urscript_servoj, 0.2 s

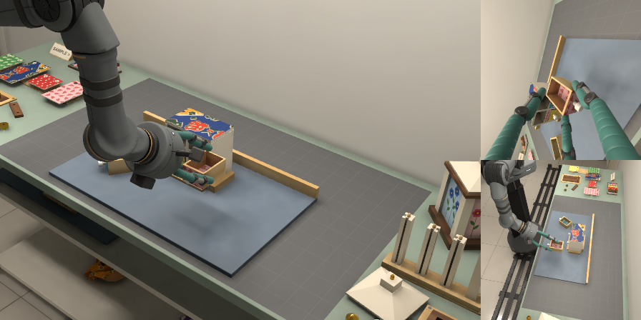R joints 3 37 64 108 -70 -62 -124, 653 -69 153, 60 53 -60, 34 -85 -41, 65. Torso joints 905. Base. Camera 466 -1123 864, 21 81 -54, 97 -22 5
servoj([0.0505, 0.6500, 1.1217, 1.8933, -1.2294, -1.0765, -2.1555])
rq_move(125)
set_torso([0.905])
set_base([0.000, 0.000, 0.0000])

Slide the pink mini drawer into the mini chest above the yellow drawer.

servoj([0.0555, 0.6456, 1.1248, 1.8864, -1.2347, -1.0779, -2.1482])
rq_move(144)
set_base([-0.036, 0.041, 0.0018])
